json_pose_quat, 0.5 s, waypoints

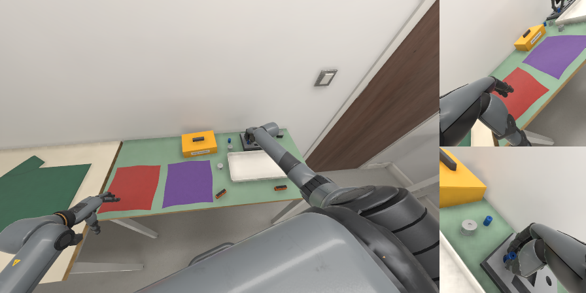R 618 -421 48, 4 0 -100, 100 -1 4, 11, tips 17 34 123, 25 62 125, 6 60 124, -14 42 56. L 429 327 129, -1 1 -100, -90 44 2, 96, tips 17 13 122, 29 -106 123, 6 -107 125, -13 -41 67. Base. Camera 121 -28 739, 59 -23 -78, -36 -93 0
{"right": {"position": [0.618, -0.421, 0.048], "rotation": [0.013, 0.710, 0.704, 0.015], "gripper": 0.011, "thumb": [0.017, 0.034, 0.123], "index": [0.025, 0.062, 0.125], "middle": [0.006, 0.060, 0.124], "ring": [-0.014, 0.042, 0.056]}, "left": {"position": [0.429, 0.327, 0.129], "rotation": [0.004, 0.529, -0.849, -0.006], "gripper": 0.096, "thumb": [0.017, 0.013, 0.122], "index": [0.029, -0.106, 0.123], "middle": [0.006, -0.107, 0.125], "ring": [-0.013, -0.041, 0.067]}, "base": [0.000, 0.000, 0.000]}

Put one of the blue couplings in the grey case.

{"right": {"position": [0.617, -0.421, 0.041], "gripper": 0.000, "thumb": [0.018, 0.042, 0.121], "index": [0.025, 0.057, 0.124], "middle": [0.006, 0.057, 0.123], "ring": [-0.013, 0.042, 0.056]}}
